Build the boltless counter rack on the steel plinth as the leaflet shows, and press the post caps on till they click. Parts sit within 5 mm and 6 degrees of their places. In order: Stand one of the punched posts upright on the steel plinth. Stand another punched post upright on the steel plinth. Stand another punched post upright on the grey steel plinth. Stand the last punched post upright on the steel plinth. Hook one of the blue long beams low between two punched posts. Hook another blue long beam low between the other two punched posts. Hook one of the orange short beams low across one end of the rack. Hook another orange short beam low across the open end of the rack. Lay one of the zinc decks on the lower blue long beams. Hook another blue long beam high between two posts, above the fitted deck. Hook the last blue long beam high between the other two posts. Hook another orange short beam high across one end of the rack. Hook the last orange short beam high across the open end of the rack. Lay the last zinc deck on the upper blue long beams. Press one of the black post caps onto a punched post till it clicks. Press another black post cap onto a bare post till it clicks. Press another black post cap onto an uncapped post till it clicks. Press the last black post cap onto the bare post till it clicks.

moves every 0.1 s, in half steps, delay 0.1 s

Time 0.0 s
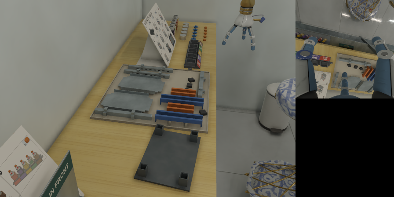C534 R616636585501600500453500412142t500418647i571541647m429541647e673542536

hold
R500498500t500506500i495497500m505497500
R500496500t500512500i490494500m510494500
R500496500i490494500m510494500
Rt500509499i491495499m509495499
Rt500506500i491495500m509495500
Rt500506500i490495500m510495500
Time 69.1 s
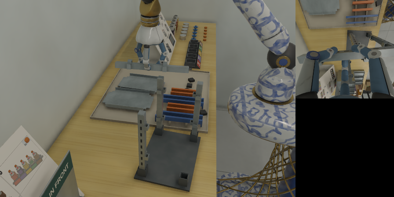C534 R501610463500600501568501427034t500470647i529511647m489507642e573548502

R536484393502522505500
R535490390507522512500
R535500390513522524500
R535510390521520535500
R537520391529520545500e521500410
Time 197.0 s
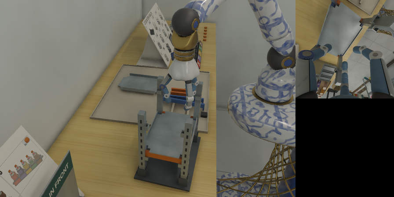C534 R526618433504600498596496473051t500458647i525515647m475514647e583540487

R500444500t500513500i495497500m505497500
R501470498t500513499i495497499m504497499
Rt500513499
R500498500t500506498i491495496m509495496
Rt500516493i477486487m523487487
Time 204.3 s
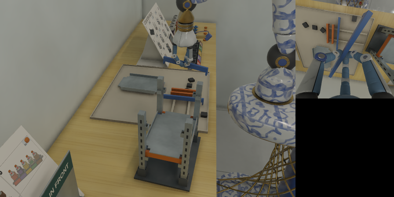C534 R534621507504600507442508419004t500485647i507505644m496505646e609530496

R472412447498536499500
R461442424499538497500
R453470409499540497500
R448490400498542499500
R447498397497544501500
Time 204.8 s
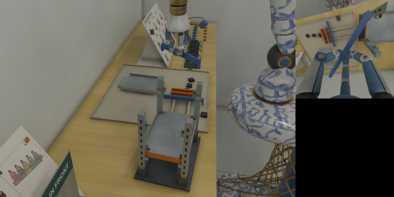C534 R524607486507600505417509445004t500485646i507505644m496505646e599533495

R449500398497550501500
R449502398497556501500
R447502397497560501500
R447500397497562501500
R449498398497564501500
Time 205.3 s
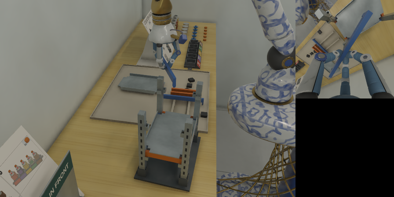C534 R510607458509600500401509494004t500485646i507505644m496505646e581542486

R452500402499562502500
R463512425499546502500
R476526453497530501500
R488520479
R496506494499504502500
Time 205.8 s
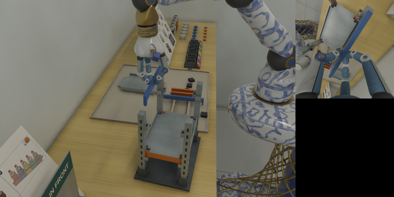C534 R501610441508600497405509531004t500485646i507505644m496505646e570551477

hold
hold
hold
hold
hold
R499510502501502503500
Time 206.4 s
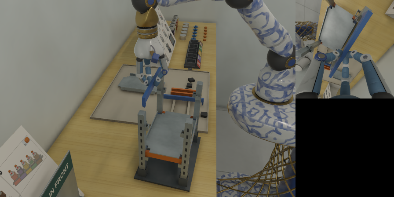C534 R501610441507600497405508531004t500485646i507505644m496505646e571551477

R498522504
R498524504502502501500
R499524502
R500528500
R500532500
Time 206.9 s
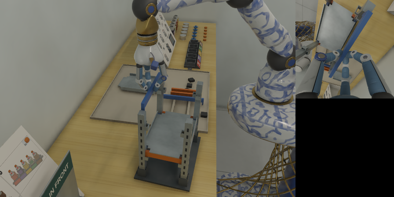C534 R501617441506600498406506533004t500485646i507505644m496505646e571551477

R499534502
R500532500
R500526500
R500520500
R502518501
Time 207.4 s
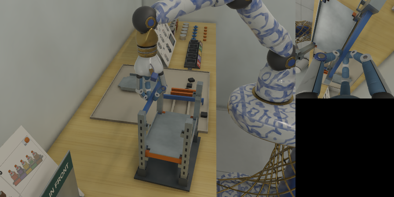C534 R500626441506600498406506533004t500485646i507505644m496505646e570552477

R502516501
R500510500499500502500
hold
hold
hold
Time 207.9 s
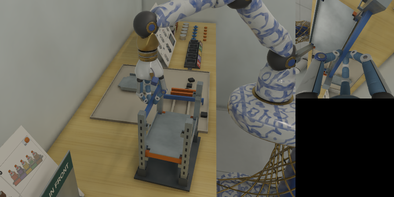C534 R501628441505600498406506533004t500485647i507505644m496506646e570552477

Rt500511495i489493493m512491492
Rt500501500i499500500m501500500
Rt500499500i501500500m499500500
Rt500498500i501501500m499501500
Rt500498499i502501499m498500499
Rt500498499m498501499
Rt500496500i505502501m492503500
Rt500497500i506502502m489503500
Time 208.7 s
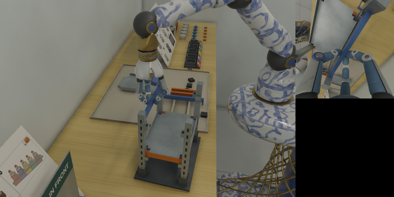C534 R501628441506600498406506533012t500481646i510507644m492508646e570552477

Rt500499500m491502501
Rt500502500i504501502
hold
hold
hold
hold
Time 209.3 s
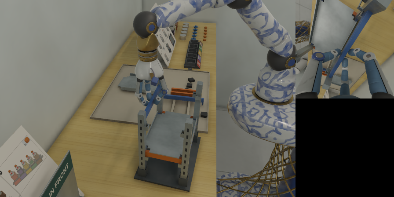C534 R501628441505600498406506533021t500481647i516509647m484510646e570552477

R501474503t500499500i501501500m499500500
R503446508500496500500
R514438527500488500500
R524444551500482500500
R535462579501476498500i501500500
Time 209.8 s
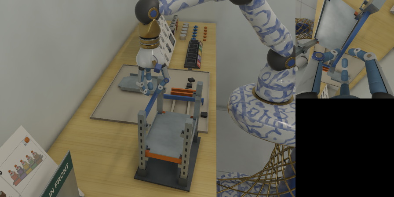C534 R503616447505600498403505525023t500480647i517510647m483510647e575547481

R545482597501470498500
R548494603501468498500
R549498606501468498500
R547498605501466498500
R548500607503464499500
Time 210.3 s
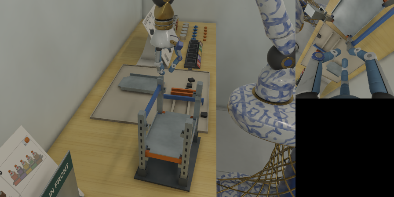C534 R516613474506600499400506495024t500480647i517510647m483510647e591536492

R548500607503460499500
R549500606504454497500
R547506605504450497500
R546514602504448497500
R541540591503444499500
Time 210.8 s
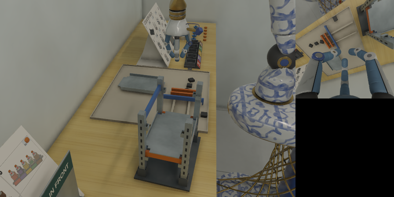C534 R530615503506600503412507453024t500480647i518510647m483510647e605531497

R533568574503442499500
R522592551504446497500
R512606530503452499500
R508614520503454499500
R509614518503456499500
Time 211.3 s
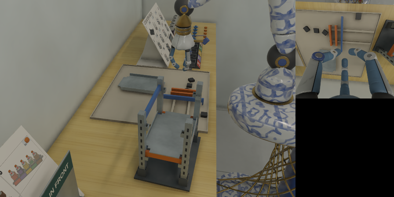C534 R535640516505600507445508417024t500480647i518510647m483510647e600533501

R507614517502456501500e450524536
R506610514502456501500
R506594512502464501500
R505574509501472503500
R505542504499484502500
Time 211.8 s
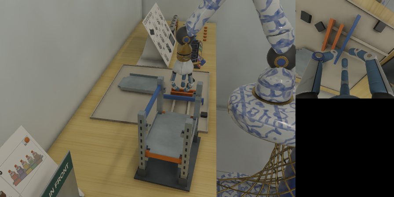C534 R537667520502600509478509403024t500480647i518510647m483510647e587540510

hold
hold
hold
hold
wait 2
R501514498
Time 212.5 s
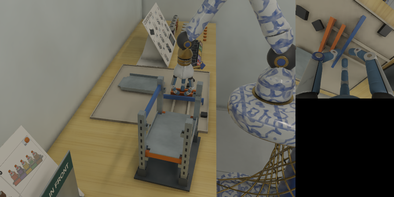C534 R537668520502600508480508402024t500480647i518510647m483510647e586541510

R503528499501500498500
R502532501
R502528501
R501524503
R499522502
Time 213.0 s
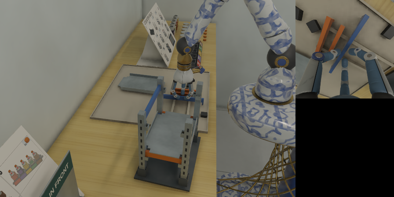C534 R538675520503600509480509402024t500480647i518510647m483510647e580545512

R500514500
hold
hold
hold
Rt500503500i497498500m502499500
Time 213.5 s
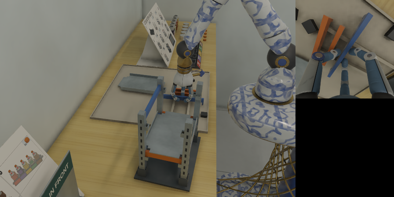C534 R538678520502600509480509402024t500480647i518510647m483510647e579546512

Rt500505500i495497500m504498500
Rt500505500
Rt500505500i495497500m504498500
Rt500500499i499499500m504497500
Rt500500499m504497500
Ri500500499m505497500
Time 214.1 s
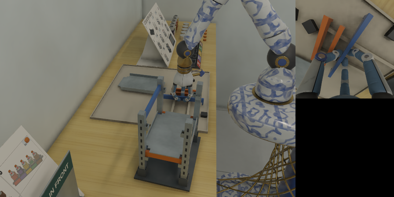C534 R538678520502600509480509402015t500484647i513508648m487508647e579546512

Rm505496499
Rt500501500m505496499
Ri498499499m502498498
Rt500510496i488493494m511493493
Rt500518491i479488487m519488486
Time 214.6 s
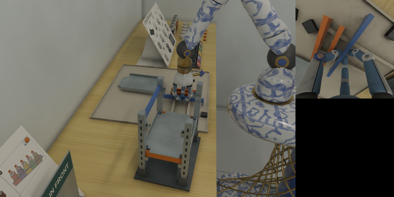C534 R538678520502600509480509402012t500482647i512507646m492506647e579546512

Rt500523487i476486483m523485482
Rm520485483
Rt500522487i480487484m522485482
Rt500521488
hold
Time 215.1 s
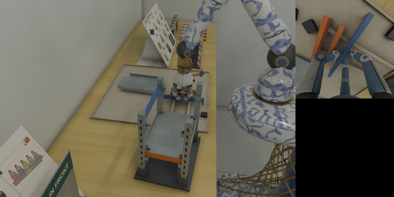C534 R538678520502600509480509402004t500485646i506505644m495505645e579546512

R500496500
R500486500
R500472500
R500454500
R501436498500498500500
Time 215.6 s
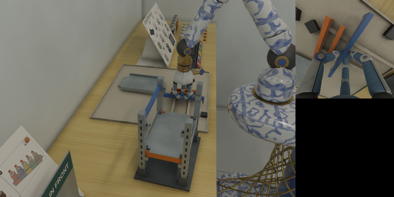C534 R538674520502600509480509402004t500485646i506505644m495505645e583543511

R502420496500494500500
R501410494500490500500
R499400488500486500500
R500392482500482500500
R499388479498478499500
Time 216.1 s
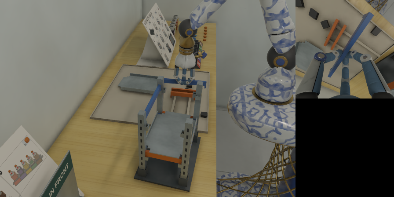C534 R538650518501600509489509401004t500485646i506505644m496505645e601533504

R501390480499478497500
R500390482499478497500
R500390478498478499500
R498396463498474499500
R498410444498470499500
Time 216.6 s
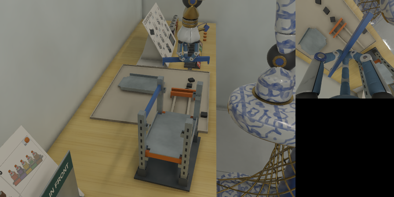C534 R538619512499600509509509401004t500485646i506505644m496505645e616529494

R499436420499466497500
R498464402501466498500
R498486393500466500500
R500496389498466499500
R501500387498464499500
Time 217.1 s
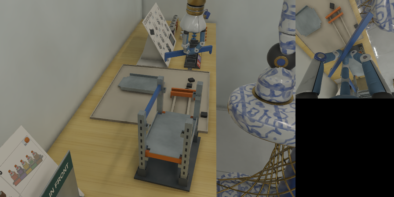C534 R538607488497600509540509409004t500485646i506505644m496505645e619529490

R499500386498460499500
R498500388498454499500
R498500388496450498500
R500500389496450498500
R500498389497448501500
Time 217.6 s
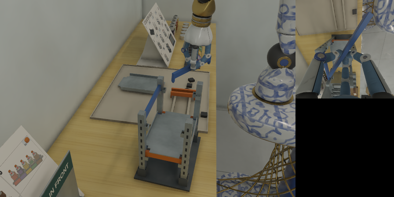C534 R537607457495600506573508433004t500485646i506505644m496505645e610530489

R500496389497448501500
R500498394498450499500
R499512420498462499500
R497524450497476501500
R500518478
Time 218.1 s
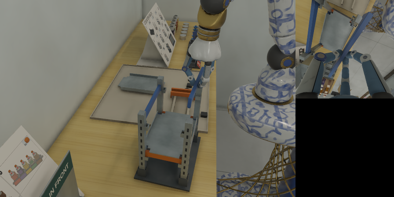C534 R537609431494600503595507469004t500485646i506505644m496505645e596534486

R501506494497496501500
hold
hold
hold
hold
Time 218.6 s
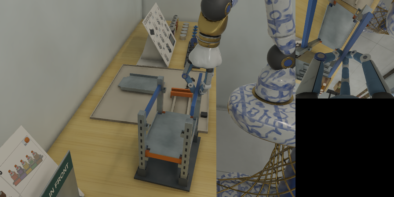C534 R537611429493600502596507472004t500485646i506505644m496505645e596534486

hold
R497510501499502497500
R495520502500504496500
R496524503
R499524502
R502528501
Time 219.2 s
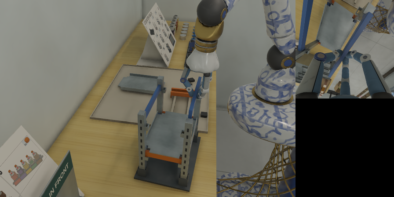C534 R536616429495600502595505470004t500485646i506505644m496505645e593535486

R500532500
R500532500
R500530500
R499526502
R499520502
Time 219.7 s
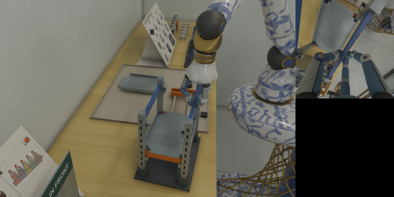C534 R536624429495600502595505470004t500485646i506505644m496505645e591536486

R500518500
R502518501
hold
R500502500
R500500500
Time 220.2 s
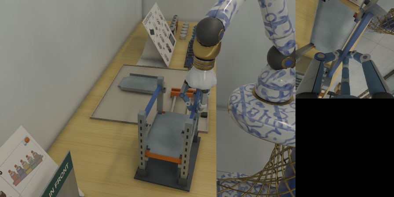C534 R536628429495600502595505470004t500485646i506505644m496505645e590537486

hold
Rt500516492i485490489m517488487
Rt500506498i494496497m506496497
Rt500499500i501500500m499500500
Rt500499500i501501500m499501500
Rt500498499i501501499m499501499
Rt500498499i502501499m498501499
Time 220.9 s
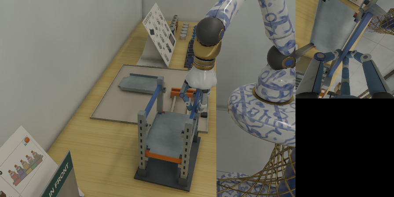C534 R536628429495600502595505470008t500483647i508507645m494507646e590537486

Rt500497500i502501500m497501500
Rt500498500i502501500m498501500
Rt500499500
Rt500502500i503501501m495502501
Rt500501500i505501502m493502501
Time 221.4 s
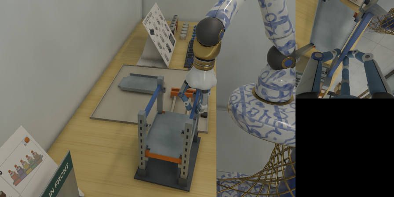C534 R536628429495600502595505470014t500480646i510508644m491508645e590537486

Ri505501502
Rm495501501
R500496500t500499501i503501501m497501501
R501474503t500499500
R500450509500502500500t500499500i502501500
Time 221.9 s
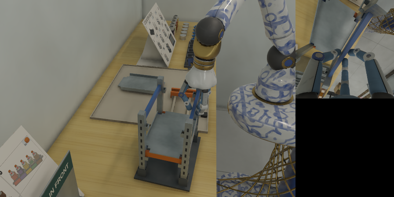C534 R536625429495600502595505470022t500481647i516509646m484510647e591536486

R501442529500510500500m499500500
R500446555500514500500
R502462583500520500500
R504478604503522499500
R503490610503522499500
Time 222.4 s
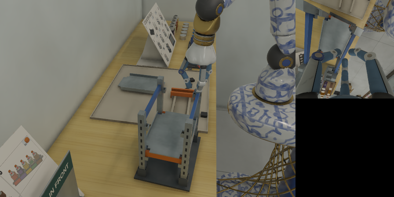C534 R537614447495600503590506457024t500480646i517510646m483510647e605531490

R501498614501524498500
R503500614502524501500
R503500614502526501500
R504500613503528499500
R501500614503530499500
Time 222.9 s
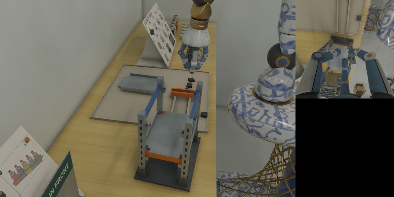C534 R538613478496600504577506436024t500480646i517510646m483510647e618529490

R503500614503534499500
R503500614503536499500
R501506614504538502500
R501518609504542502500
R502544594503544499500
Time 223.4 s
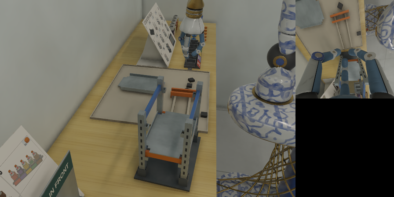C534 R539615509497600506550507414024t500480646i517510646m483510647e618529493

R500572578503546499500
R499594553502544501500
R501606531504540502500
R501610521504538502500e447518546
R500612518502538501500e442524547
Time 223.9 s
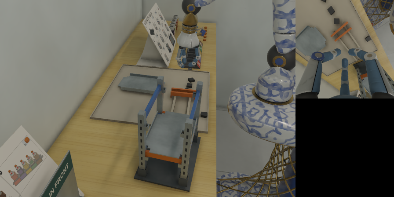C534 R539640523500600508512508401024t500480646i517510646m483510647e605532504

R499612520501538503500e433528543
R498608517504536502500e430534535
R498592513502530501500
R498572508501524503500
R500540504
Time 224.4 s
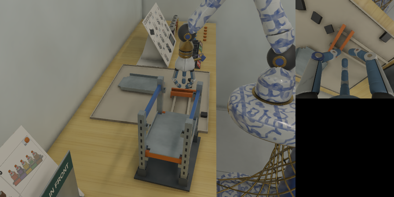C534 R539667527502600508482508402024t500480646i517510646m483510647e589540513

R502512501502504501500
hold
R500500500
hold
hold
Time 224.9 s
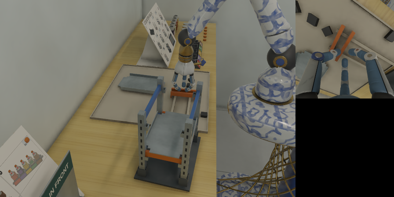C534 R539668528502600509480509402024t500480646i517510646m483510647e587541513

hold
R500514500
R502530501
R501532503500498500500
R501528503
R501526503
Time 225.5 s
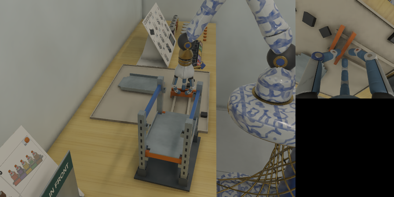C534 R540674528502600509481509402024t500480646i517510646m483510647e583544515

R502524501
R500514500
hold
hold
Rt500502500i498499500m502498500
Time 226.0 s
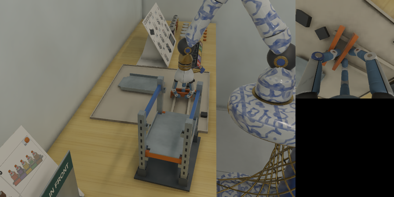C534 R540678528502600509481509402023t500480646i517510646m483510647e581546516

Rt500504500i497498500m504497500
Rt500504500i497498500m504497500
Rt500504500i496498500m505497500
Rt500505500i496498500m505497500
Rt500499500i496498500m501500500
Ri496497500m499500499
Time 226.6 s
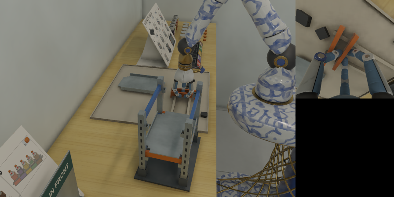C534 R540678528502600509481509402014t500484647i512508647m488508648e581546516

Rt500499499i496497500
Ri496497500
Rt500506498i495497497m506496497
Rt500514494i486491490m516491491
Rt500521489i479486483m524486484
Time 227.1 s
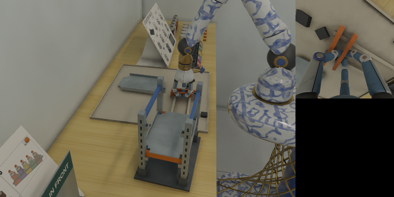C534 R540678528502600509481509402008t500484646i506506645m491506645e581546516

Rt500521488i479485482m522486483
hold
Rm520487485
hold
hold
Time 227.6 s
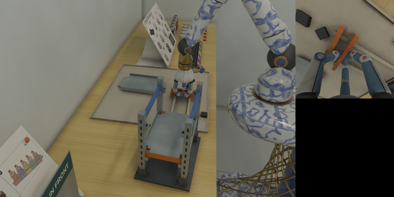C534 R540678528502600509481509402004t500485646i505505644m494506644e581546516

R500486500
R500470500
R502450501
R500432500
R498416495
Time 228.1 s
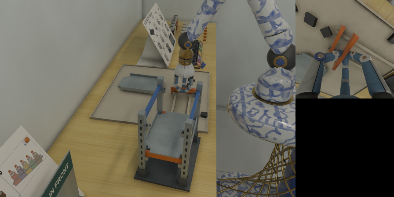C534 R540668528502600509481509402004t500485646i505505644m495506644e588541514

R497406488
R496396480498502499500
R495388478
R494388475
R494388475
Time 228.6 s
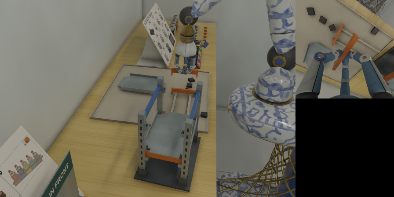C534 R539639523501600509480509403004t500485646i505505644m495505644e605532503

R492388474500502500500
R492390470
R489400453498502499500
R483416434
R478444412
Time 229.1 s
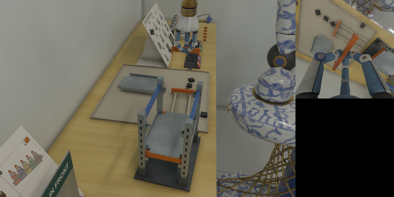C534 R536611512501600509478509403004t500485646i505505644m495505644e614529495

R475472395
R472490387498502499500
R472498387
R474500388
R474500388497502501500
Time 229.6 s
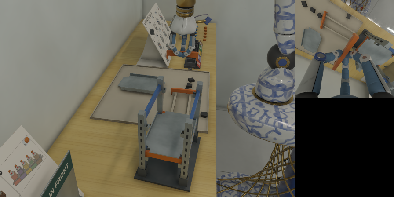C534 R529607482502600509477509403004t500485646i505505644m495506644e606531494

R474500388
R474500388
R472500387
R474500388497502501500
R475500386
